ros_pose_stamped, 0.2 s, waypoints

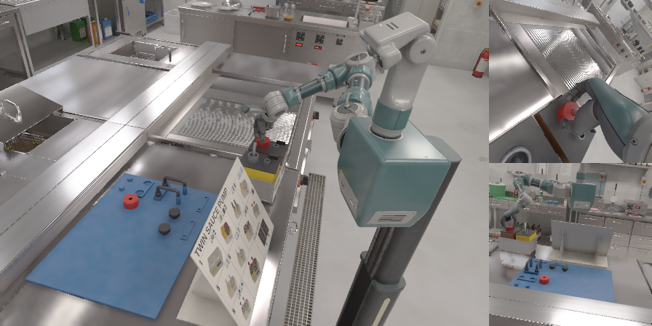R 241 -529 175, 0 0 -100, 6 -100 0, 40, tips 14 18 124, 24 72 125, 7 75 125, -10 42 57, -22 41 52. Base. Camera 475 683 892, -12 -82 -57, -99 9 8
pose: {position: {x: 0.2412, y: -0.5293, z: 0.1748}, orientation: {x: -1.000, y: -0.031, z: 0.001, w: 0.002}}
gripper: {position: 0.0402}
thumb: {thumb_x: 0.0143, thumb_y: 0.0183, thumb_z: 0.1240}
index: {index_x: 0.0237, index_y: 0.0716, index_z: 0.1251}
middle: {middle_x: 0.0068, middle_y: 0.0753, middle_z: 0.1249}
ring: {ring_x: -0.0104, ring_y: 0.0425, ring_z: 0.0566}
little: {little_x: -0.0219, little_y: 0.0410, little_z: 0.0516}
base: {forward: 0.0000, left: 0.0000, turn_left: 0.000}

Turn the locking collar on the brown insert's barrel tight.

pose: {position: {x: 0.2419, y: -0.5312, z: 0.1741}, orientation: {x: -0.999, y: -0.037, z: 0.002, w: 0.000}}
gripper: {position: 0.0252}
thumb: {thumb_x: 0.0125, thumb_y: 0.0240, thumb_z: 0.1232}
index: {index_x: 0.0238, index_y: 0.0715, index_z: 0.1251}
middle: {middle_x: 0.0071, middle_y: 0.0727, middle_z: 0.1244}
ring: {ring_x: -0.0105, ring_y: 0.0426, ring_z: 0.0565}
little: {little_x: -0.0214, little_y: 0.0414, little_z: 0.0512}
base: {forward: 0.0001, left: -0.0001, turn_left: 0.001}
